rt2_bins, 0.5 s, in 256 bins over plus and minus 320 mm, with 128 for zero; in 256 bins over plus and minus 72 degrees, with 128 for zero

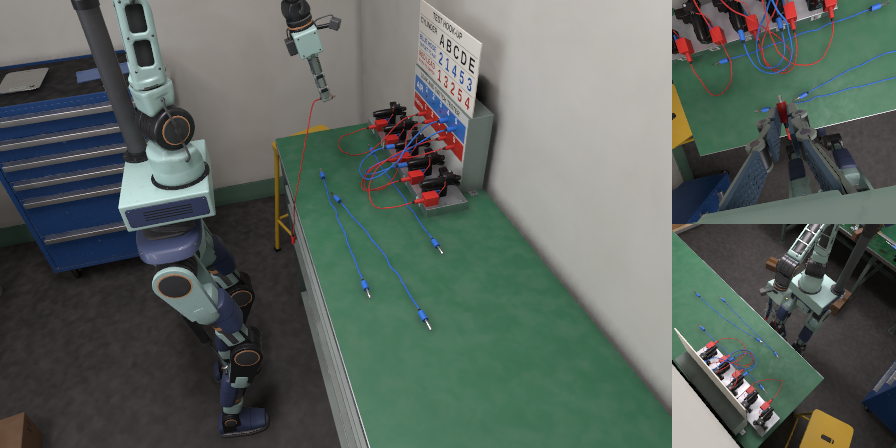R 440 61 1190, 24 0 -97, 0 -100 0, 11. Base. Camera 203 -1167 1772, 15 75 -64, 97 -24 -6

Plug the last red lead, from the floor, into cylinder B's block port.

0 137 156 92 128 128 128 255 128 128 128
